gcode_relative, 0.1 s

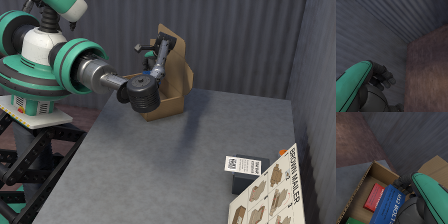R 392 -248 917, 0 1 -100, 44 90 1, 80, tips 15 0 124, 21 94 125, 4 94 125, -13 94 121, -27 90 109. L 432 358 934, 20 9 -97, -85 50 -13, 40, tips 15 -19 125, 21 -75 125, 4 -74 125, -12 -75 121, -28 -77 109. Base. Camera -767 -1324 1727, 65 55 -53, 66 -75 4

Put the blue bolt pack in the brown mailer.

T1 G91 G1 X2.1 Y5.9 Z-0.7 A0.1 B-0.2 C0.9 S64.8
T2 G91 G1 X0.0 Y0.0 Z0.0 A0.0 B0.0 C0.0 S40.5
